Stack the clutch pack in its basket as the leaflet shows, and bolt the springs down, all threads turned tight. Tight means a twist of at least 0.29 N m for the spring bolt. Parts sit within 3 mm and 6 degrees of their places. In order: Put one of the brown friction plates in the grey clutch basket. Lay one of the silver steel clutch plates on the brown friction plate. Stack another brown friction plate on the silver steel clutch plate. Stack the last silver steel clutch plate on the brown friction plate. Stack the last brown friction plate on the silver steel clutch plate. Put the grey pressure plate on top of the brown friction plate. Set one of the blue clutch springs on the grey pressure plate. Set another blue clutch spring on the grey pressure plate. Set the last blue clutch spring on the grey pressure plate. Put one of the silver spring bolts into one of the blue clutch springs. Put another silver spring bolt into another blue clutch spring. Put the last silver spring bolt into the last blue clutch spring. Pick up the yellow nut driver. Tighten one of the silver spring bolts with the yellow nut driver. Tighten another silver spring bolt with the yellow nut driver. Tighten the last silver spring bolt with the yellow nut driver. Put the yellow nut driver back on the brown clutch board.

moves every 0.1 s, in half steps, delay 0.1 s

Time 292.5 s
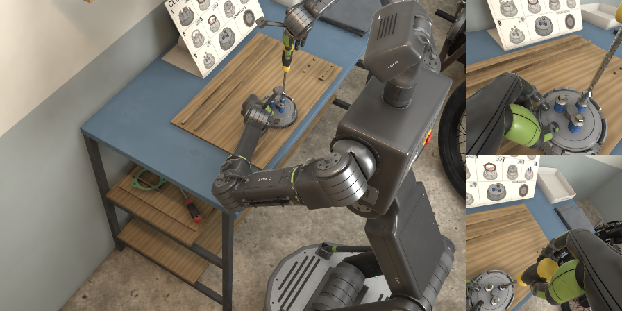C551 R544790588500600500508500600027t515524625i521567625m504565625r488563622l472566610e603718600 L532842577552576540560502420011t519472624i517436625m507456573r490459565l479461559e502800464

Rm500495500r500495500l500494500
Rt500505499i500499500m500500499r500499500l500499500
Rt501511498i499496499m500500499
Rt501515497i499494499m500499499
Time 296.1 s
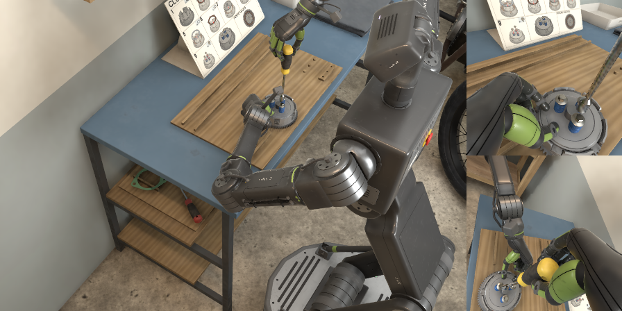C551 R542785578500600500411500455023t515527624i520566625m504564625r488560622l472562610e636738606 L532842577552576540560502420011t519472624i517436625m507456573r490459565l479461559e502800464

hold
R499498498
R501500496500498500500t500517495
R500502494
R501502491500496500500
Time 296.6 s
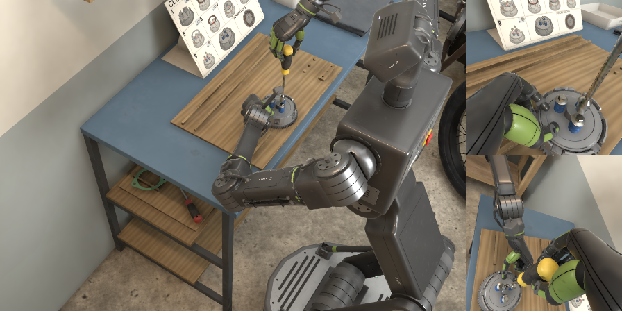C551 R542785578500600500411500454023t514527624i520566625m504564625r488560622l472562610e636738606 L532842577552576540560502420011t519472624i517436625m507456573r490459565l479461559e502800464

R501502489500494500500
R501502491t500516496i500490497m501494498
hold
hold
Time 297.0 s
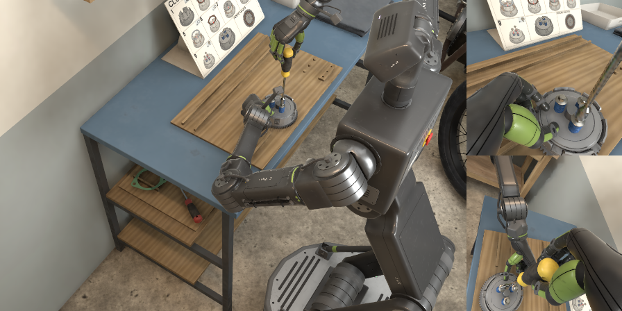C551 R542786577500600500412500452023t514527624i521566625m504564625r488560622l472562610e635738607 L532842577552576540560502420011t519472624i517436625m507456573r490459565l479461559e502800464

hold
R499498496
R499498496502498499500
R501498497502496499500
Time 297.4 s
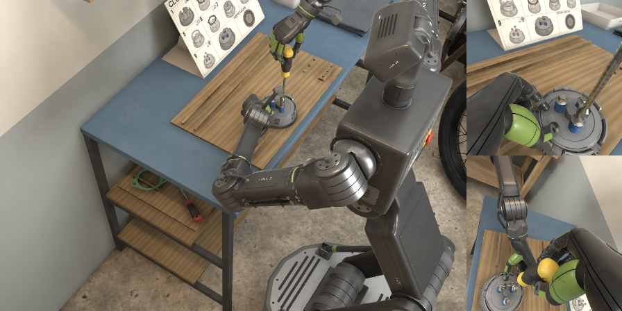C551 R542786576500600500412500452023t513527624i521565625m504564625r488560622l472562610e635738607 L532842577552576540560502420011t519472624i517436625m507456573r490459565l479461559e502800464

R500498500500494500500t502516496
R501500502500492500500
R501500502500492500500
R500498500500494500500
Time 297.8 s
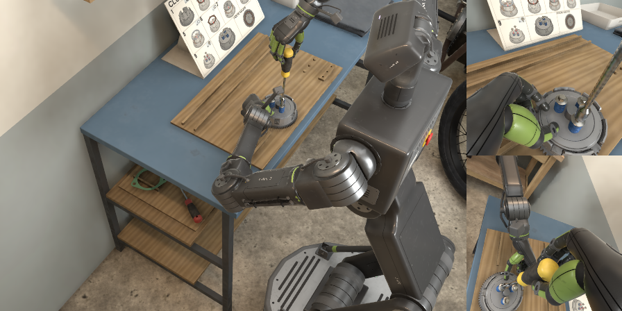C551 R542786577500600500415500447023t514527624i521565625m504564625r488560622l472562610e634738607 L532842577552576540560502420011t519472624i517436625m507456573r490459565l479461559e502800464

hold
hold
R501498497
R501500497500502500500
R501502497500506500500
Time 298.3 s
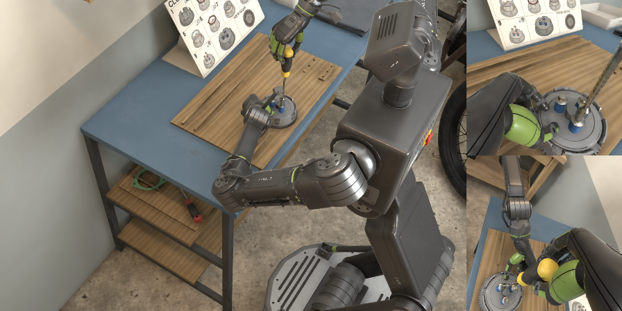C551 R542786577500600500416500446023t514527624i521565625m504564625r488560622l472562610e634739607 L532842577552576540560502420011t519472624i517436625m507456573r490459565l479461559e502800464

R499504498500510500500
R499502498501512502500
R499500498501512502500t503516496i500491497
R499498498500508500500
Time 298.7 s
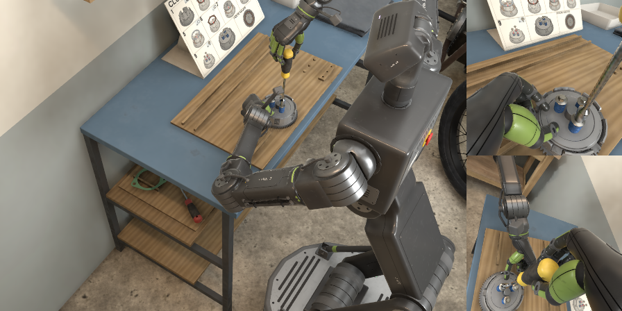C551 R542787577499600500412500452023t514527624i521565625m504564625r488560622l472562610e636739607 L532842577552576540560502420011t519472624i517436625m507456573r490459565l479461559e502800464

hold
hold
R499500498500504500500
R500500500500508500500
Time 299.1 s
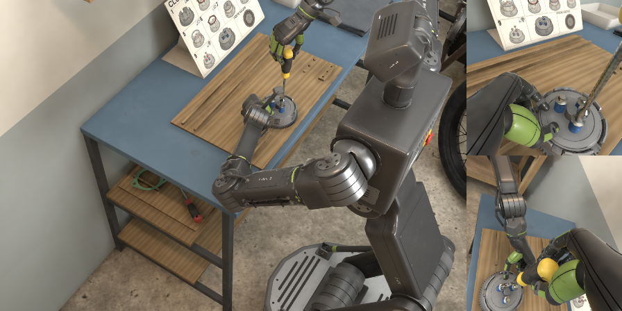C551 R542788577500600500411500454023t515527624i522565625m504564625r488560622l472562610e635739607 L532842577552576540560502420011t519472624i517436625m507456573r490459565l479461559e502800464

R501502502500514500500
R501504502500522500500
R501504502500544500500
R502500499500566500500
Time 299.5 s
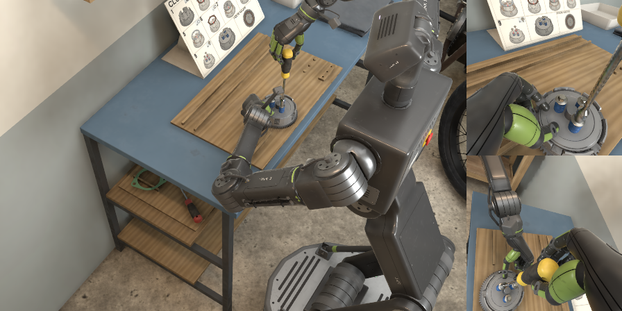C551 R542788578500600500405500468023t515527624i522565625m504564625r488560622l472562610e637739606 L532842577552576540560502420011t519472624i517436625m507456573r490459565l479461559e502800464

R501498497501578502500
R501500497501582502500
R501500497498586501500
R499498498498592501500
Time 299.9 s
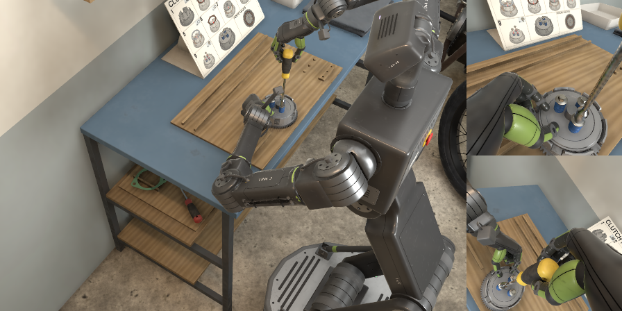C551 R543788578500600501402500517023t515526624i522565625m504564625r488560622l472562610e636737606 L532842577552576540560502420011t519472624i517436625m507456573r490459565l479461559e502800464

R499498498500596500500
R499500496500596500500
R501500496500596500500e393456484
R501498497500596500500
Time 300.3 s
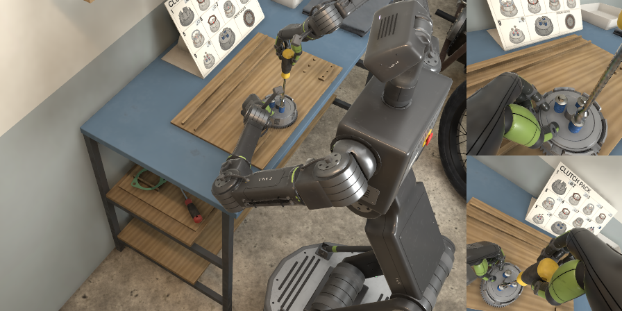C551 R543789578499600500442500582023t515526624i522565625m504564625r488560622l472562610e613728605 L532842577552576540560502420011t519472624i517436625m507456573r490459565l479461559e502800464

R504498499499598498500e402456466
R503500497499596498500e412440454
R501500497499598498500e423438448
R501500497500598500500e437452452
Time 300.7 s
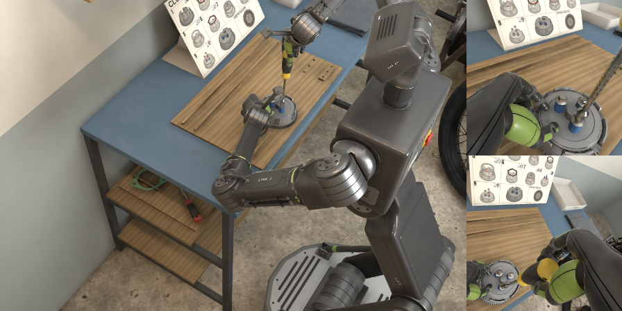C551 R543789578499600500510500599023t515526624i522565625m504564625r488560622l472562610e595717597 L532842577552576540560502420011t519472624i517436625m507456573r490459565l479461559e502800464

R504498499500582500500e453468461
R502498499500544500500
hold
hold
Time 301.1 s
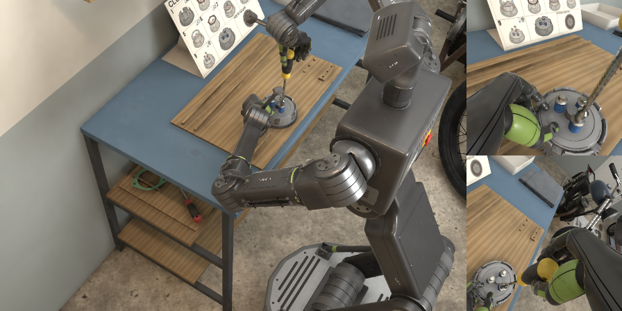C551 R543788578499600501555500584023t515526624i522565625m504564625r488560622l472562610e589713592 L532842577552576540560502420011t519472624i517436625m507456573r490459565l479461559e502800464

Rt504516496m500493497
hold
hold
hold
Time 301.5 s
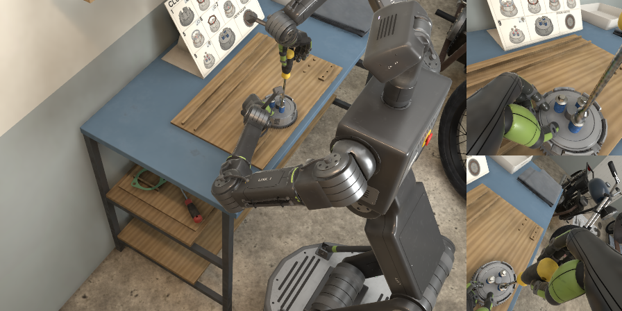C551 R543788578499600501555500584023t516526624i522565625m504564625r488560622l472562610e589713592 L532842577552576540560502420011t519472624i517436625m507456573r490459565l479461559e502800464

hold
Rt501516496m500494498
hold
R499498496
R497500497t500510498i499495499m500497499
Rt500502500i500499500m500499500
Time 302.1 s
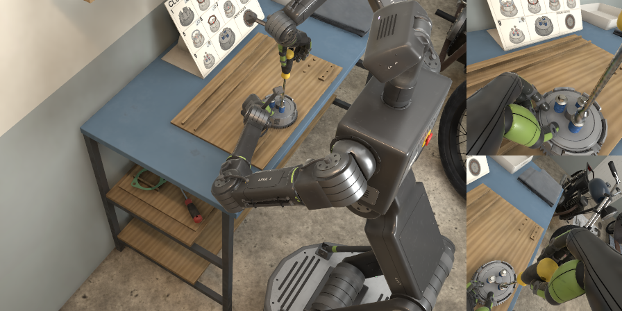C551 R543789578499600501555500584023t516526624i521566625m504564625r488560622l472562610e588713592 L532842577552576540560502420011t519472624i517436625m507456573r490459565l479461559e502800464

Rt500498500i500502500m500502500r500502500l500502500
R501500497t501496500i500504500m500504500r500504500l500504500
Rt501496500i500504500m500504500r500505500l500505500
Rt500497500m500504500r500505500l500505500
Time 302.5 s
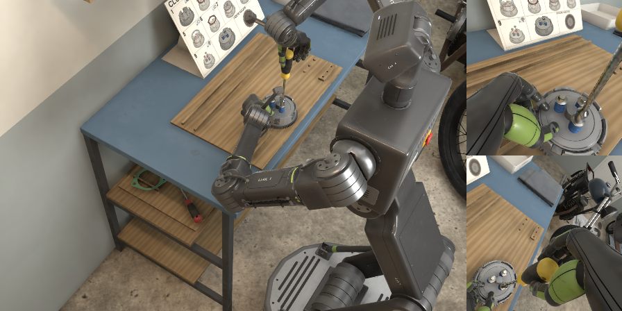C551 R543789578499600501555500584031t516522625i521569625m504567625r488563622l472566610e588713592 L532842577552576540560502420011t519472624i517436625m507456573r490459565l479461559e502800464

Rt499500500i500501500m500503500r500508500l500508500
hold
R500498500500484500500t499494500i500508500m500509500r500511500l501511500
R500498500500440500500r500509500
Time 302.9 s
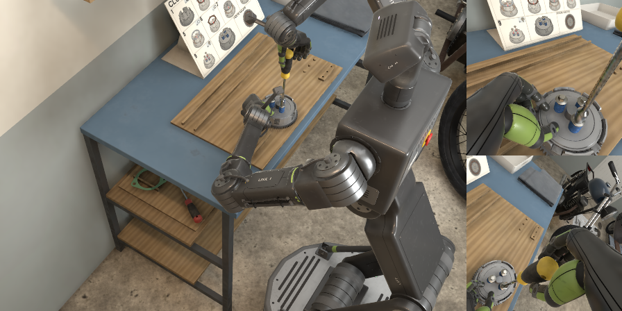C551 R543789578500600501551500586036t516521625i521572625m504572625r488572622l472575610e589713592 L532842577552576540560502420011t519472624i517436625m507456573r490459565l479461559e502800464

R502498499499404498500e553496520
R503496497502392499500
R501496497502392499500
R500498500500390500500e608532539
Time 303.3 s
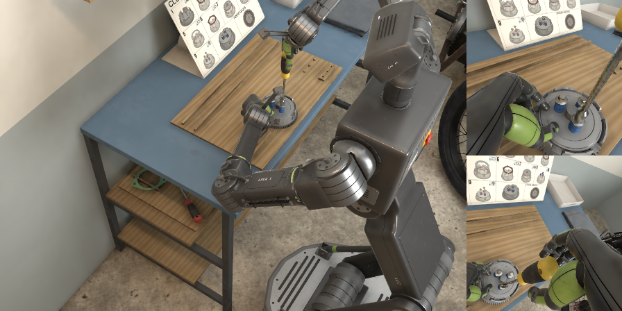C551 R543788578500600501477499597048t515516625i521578625m504578625r488579622l473581610e604714598 L532842577552576540560502420010t519472624i517436625m507456573r490459565l479461559e502800464

R500500500500392500500
R502498499502394499500
R502498499502400499500e608560520
R500498500500408500500
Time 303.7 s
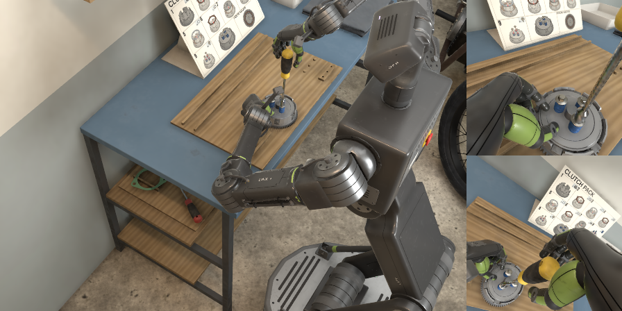C551 R543789578500600501415500552048t515516625i521578625m504578625r488579622l473581610e628725604 L532842577552576540560502420011t519472624i517436625m507456573r490459565l479461559e502800464

R500498500500416500500
R499500498500420500500
R497498499498422501500
R498498501500424500500e508536506
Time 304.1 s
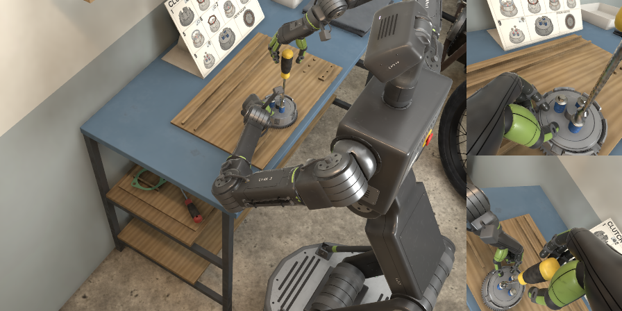C551 R543789577500600501400500493048t515516625i521578625m504578625r488579622l473581610e638733605 L532842577552576540560502420011t519472624i517436625m507456573r490459565l479461559e502800464

R500498500500422500500e492538509
R500500500499418498500e472536512
R500498500500414500500e458534512
R499500498502404499500
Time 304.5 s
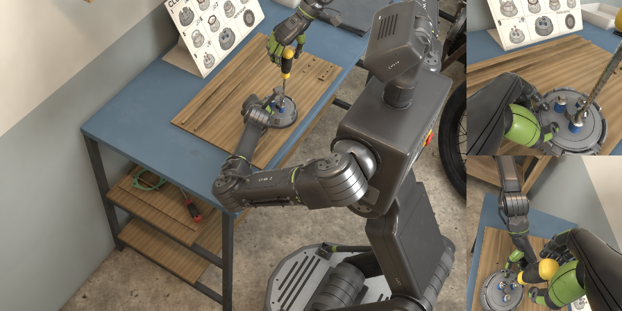C551 R543789578500600500422500438048t515516625i521578625m504578625r488579622l473581610e633741607 L532842577552576540560502420011t519472624i517437625m507456573r490459565l479461559e502800464

R499498498502404499500t500507500i500495500m500495500r500495500l500498499
R499498496500472500500t500514500i500488500m500488500r500488500l500490499
R499500498500556500500t500514500i500488500m500488500r500488500l500490500
R504498499501592502500t500507500i500489500m500489500r500489500l500488500
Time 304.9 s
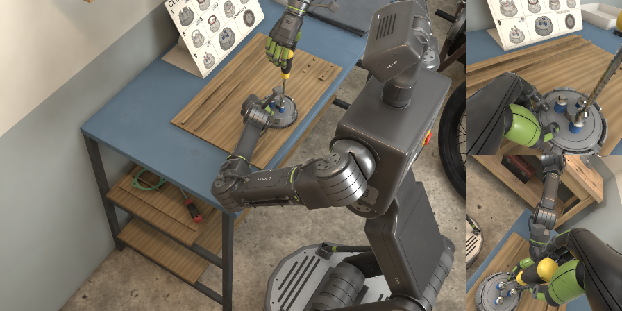C551 R542789578500600501442501419031t515525625i521570625m504570625r488571622l473574609e626742608 L532842577552576540560501420011t519473624i517437625m507456573r490459565l479461559e502800464

R503496497499592503500t500504499i500498500m500500499r500495500l500493500
R501498496499586503500t502512497i499497499m500500499
R497498497501584502500t503519494i499494498m501499499e517488494
R497496497500582500500t503516495i499492497m501497499
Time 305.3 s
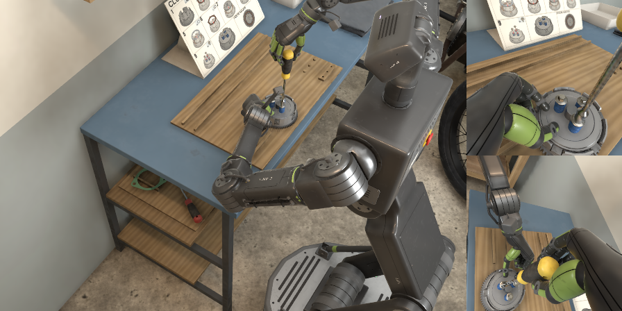C551 R543789578500600501402500480024t515529624i521569626m504568625r488564622l473566609e638742607 L532842577552576540560502420011t519472624i517437625m507456573r490459565l479461559e502800464

R499496496498584501500t502516495i499488497m500493498r500498500l500498500
R499496498499588503500t502514496
R499496498501590502500t502515496
R499496498500596500500i500488497
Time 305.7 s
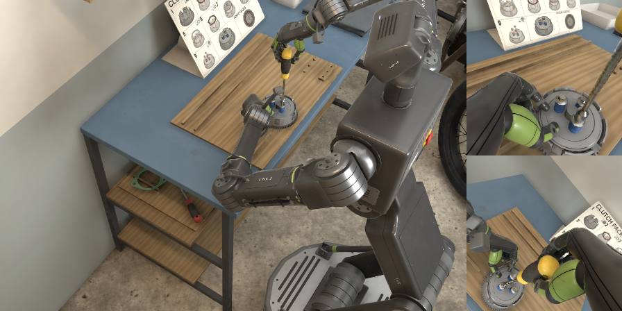C551 R543789578500600500409500543023t515529624i521568626m503567625r488562622l473564609e631738607 L532842577552576540560502420011t519472624i517437625m507456573r490459565l479461559e502800464

R499496498500604500500
R499498496500608500500e377458487
R499498496500610500500e378456476
R499498498500610500500e389438460
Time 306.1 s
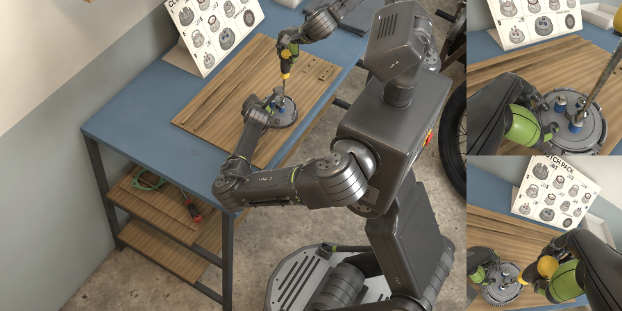C551 R542789578499600500466500594023t515529624i521568626m503567625r488562622l473564609e607730605 L532842577552576540560502420011t519472624i517437625m507456573r490459565l479461559e502800464

R501498497499612498500t501512497i499492498m501496499e405416444
R502498499499612498500t500504499i500497500m500499500e418416435
R502498499499606498500t500499500i500501500m500501500r500501500l500501500e436438442
R502496499499568498500t500497500i500503500m500503500r500504500l500504500
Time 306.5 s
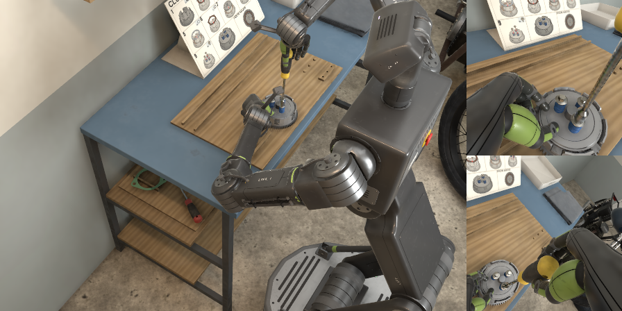C551 R542789578499600501537500593025t515528624i521569626m504568625r488562622l473564609e593717596 L532842577552576540560502420011t519472624i517436625m507456573r490459565l479461559e502800464

Rt501495500i500505500m500505500r500506500l500506500
R502498499t501486500i500512500m500512500r500516500l500513500
R502500499500500500500t500489500i500508500m500508500l500513500
Rt500493500i500504500
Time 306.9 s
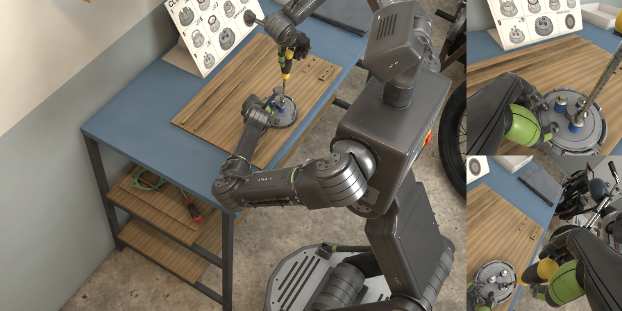C551 R543789578500600501555500584047t515517625i521579626m503578625r488576622l473577609e588714592 L532842577552576540560502420011t519472624i517437625m507456573r490459565l479461559e502800464

Rl500504500
hold
Rl500501500
R501498497
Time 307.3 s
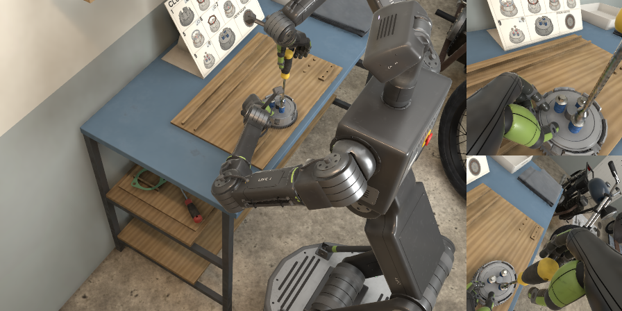C551 R543789578500600501555500584049t515515625i521579626m504578625r488579622l473581609e588714592 L532842577552576540560502420011t519472624i517437625m507456573r490459565l479461559e502800464

hold
R499498498500496500500
R500498500500462500500
R502498499500420500500e544494517
R502498499500396500500
R502498499502390499500
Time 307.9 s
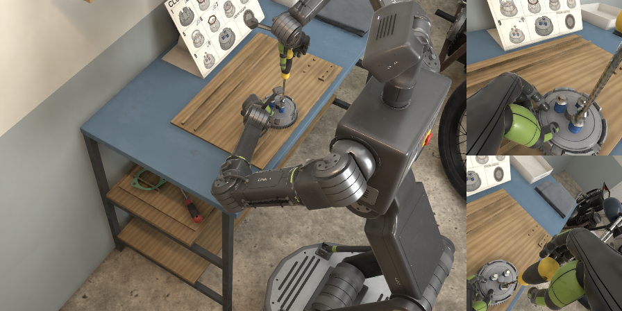C551 R542789578500600500518500598049t515515625i521579626m504578625r488579622l473581609e597714596 L532842577552576540560502420011t519472624i517437625m507456573r490459565l479461559e502800464

R502498499502390499500e599522536 L500518494
R502498499502390499500
R501498497500394500500
R502498499500398500500e613554521
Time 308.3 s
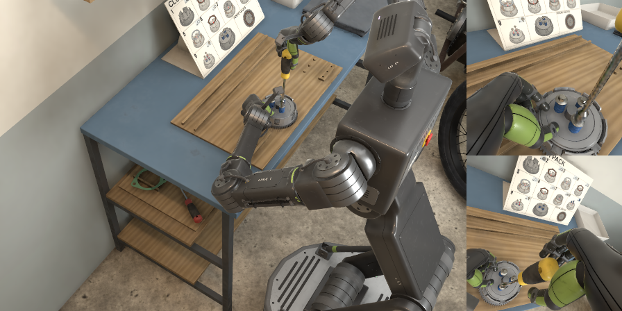C551 R543789578500600501440500580049t515515625i521579626m504578625r488579622l473581609e619721603 L532842577552576540560502420010t519472624i517437625m507456573r490459565l479461559e502800464

R500498500500404500500
R499498498500412500500
R499498498500416500500
R500498500500420500500
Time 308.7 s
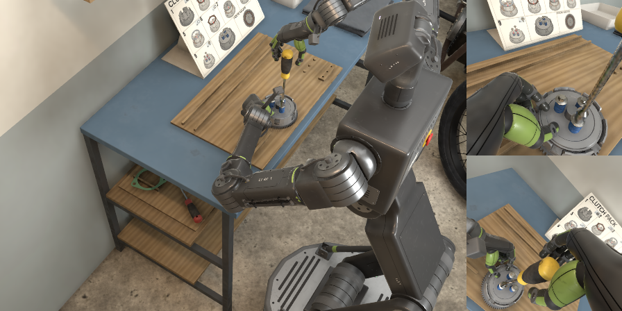C551 R543789578500600501405500530049t515515625i521579626m504578625r488579622l473581609e633729605 L532842577552576540560502420011t519472624i517437625m507456573r490459565l479461559e502800464

R498498501500424500500
R497498499500424500500e501534508
R497498499500420500500e483542512
R500500500500416500500e468542513
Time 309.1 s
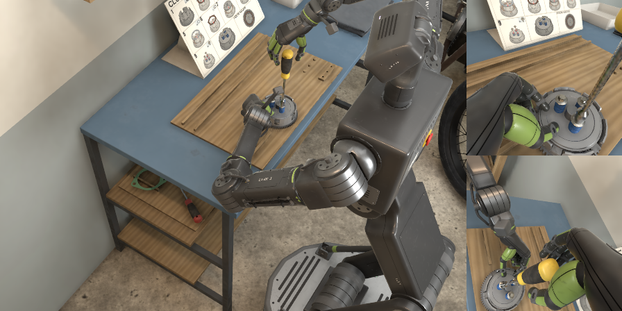C551 R543789578500600501406500465049t515515625i521579626m504578625r488579622l473581609e636738606 L532842577552576540560502420011t519472624i517437625m507456573r490459565l479461559e502800464

R500500500500410500500e451532512
R501498497501400497500
R499498496500434500500t500511500i500488500m500489500r500489500l500489500
R499498496500518500500t500512500i500487500m500488500r500488500l500488500
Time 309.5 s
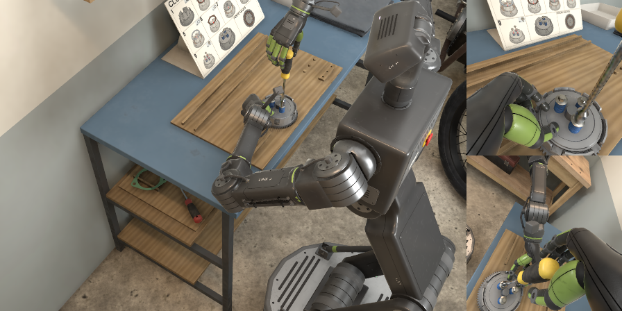C551 R542789578500600500448500414048t515515625i521578626m504578625r488579622l473581609e625743609 L532842577552576540560502420011t519472624i517437625m507456573r490459565l479461559e502800464

R502498499500580500500t500512500i500486499m500487500r500487500l500488500
R506496498501594502500m500494500r500494500l500495500
R501498497501588502500t500501499i499497499m500499499r500493500l500493500
R497498497501584502500t502509498i499495499m501499499e525488493
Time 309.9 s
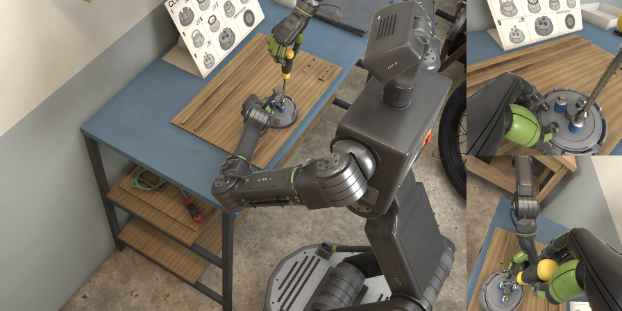C551 R543789578500600501417501444026t514525625i522566626m503565626r488565622l472567609e634743607 L532842577552576540560502420011t519472624i517437625m507456573r490459565l479461559e502800464

R497498497499584503500t503516496i499492498m501498499
R499496496499584503500t503518495i500490497m500496498
R501498497498586501500t503518495i499488497m500494498r500498500l500498500
R499498498500588500500i499487496m500493498
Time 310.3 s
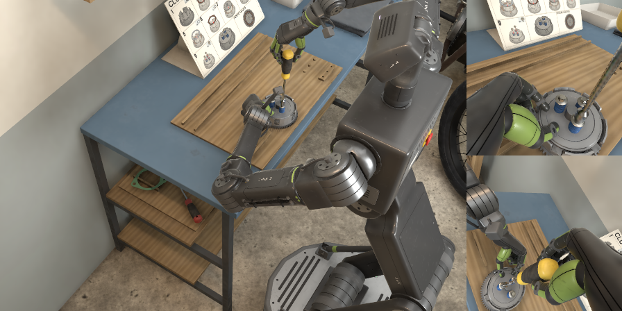C551 R543789578500600500401500511024t515527624i522566626m504566625r488560622l472562609e635740607 L532842577552576540560502420011t519472624i517437625m507456573r490459565l479461559e502800464

R499496498500594500500
R497498497500600500500
R497498499500606500500
R499498498500610500500e378462483
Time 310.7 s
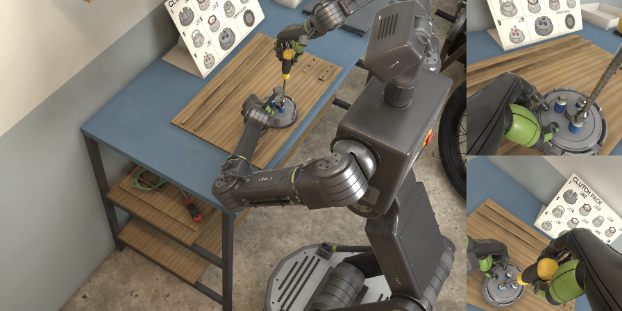C551 R542789578500600500432500573023t515527624i521566626m504565625r488559622l472560609e616734607 L532842577552576540560502420011t519472624i517437625m507456573r490459565l479461559e502800464

R501498497500612500500e381448467
R501498497499610498500e396424451
R501498497499612498500t501509498i500494498m500497499e411410438
R501498497499612498500t500501500i500500501m500500501e426420432
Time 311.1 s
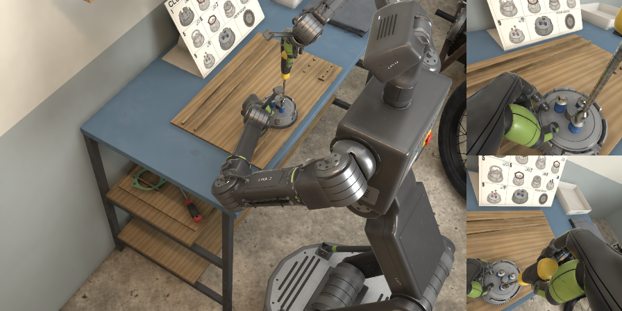C551 R542789578499600500507500600023t515527624i521566626m504565625r488559622l472560609e595719598 L532842577552576540560501420011t519472624i517437625m507456573r490459565l479461559e502800464

R501498497500588500500t500498500i500502500m500502500r500502500l500502500
R499498498500544500500t500496500i500504500m500504500r500505500l500505500
R503498501499512498500t501490500i500511499m500509499r500516500l499513500
R503498501t501489499i500512499m500511499l500517500
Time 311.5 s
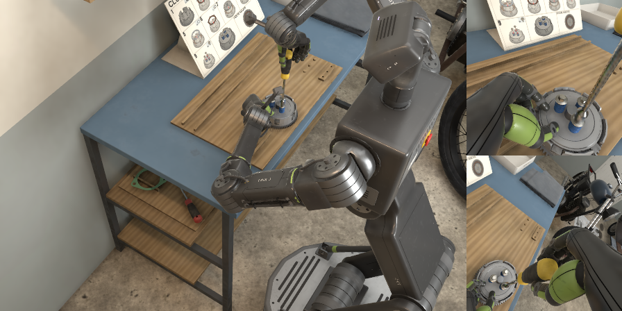C551 R542789578499600501555500584030t514523624i521569626m504568626r488562622l472564609e588715593 L532842577552576540560502420010t519472624i517437625m507456573r490459565l479461559e502800464

Rt500493500i500508500m500508500
Ri500502500r500507500l501508500
hold
hold
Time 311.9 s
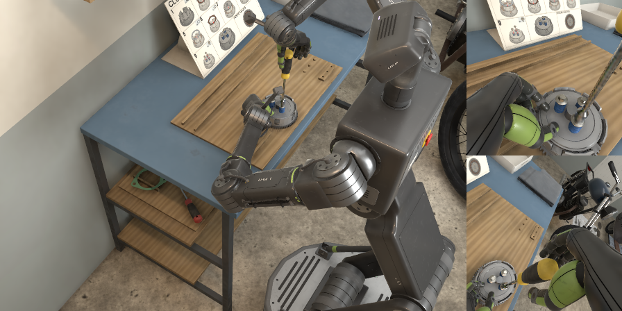C551 R542789578500600501555500584049t515515624i521579626m503578625r488577622l472580609e588715593 L532842577552576540560502420010t519472624i517437625m507456573r490459565l479461559e502800464

R501498497500454500500e521490506
R501498497500408500500
R502498499502392499500
R502498499502390499500e586512534
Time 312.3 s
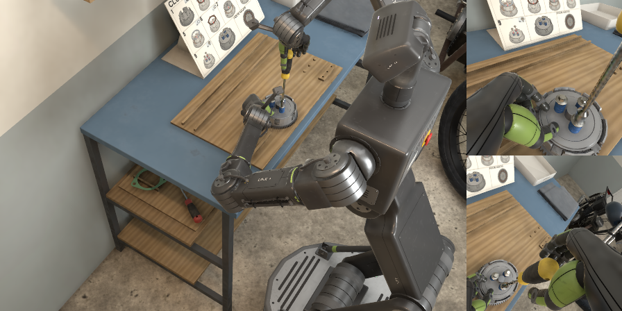C551 R542789578500600500514500599049t515515625i521579626m503578626r488579622l472581610e597714596 L532842577552576540560502420010t519472624i517437625m507456573r490459565l479461559e502800464

R502498499500390500500
R501498497500390500500
R499498498502394499500e616550530
R500498500502398499500
